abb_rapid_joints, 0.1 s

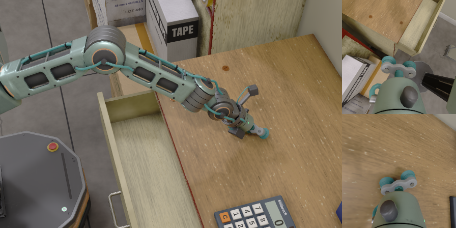R joints 116 6 -21 65 -13 -8 147, 791 -423 17, 66 -15 -73, 35 -80 48, 40. L joints 145 31 57 113 30 -30 116, 493 47 217, 20 -55 -81, -96 -28 -5, 40. Torso joints 604. Camera 298 -1190 1254, 17 58 -80, 96 -28 1
T_ROB_R: MoveAbsJ [115.9,5.5,-21.1,64.6,-13.3,-8.0,146.8], vmax, fine, tool0;
T_ROB_R: g_MoveTo 40.0;
T_ROB_L: MoveAbsJ [144.6,30.9,57.3,112.7,29.5,-29.8,116.0], vmax, fine, tool0;
T_ROB_L: g_MoveTo 40.0;
Set_torso [603.5];

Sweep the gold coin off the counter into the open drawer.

T_ROB_R: MoveAbsJ [118.0,4.7,-21.9,70.2,-13.7,-5.2,146.5], vmax, fine, tool0;
T_ROB_L: MoveAbsJ [144.6,30.8,57.3,112.6,29.6,-29.9,116.0], vmax, fine, tool0;
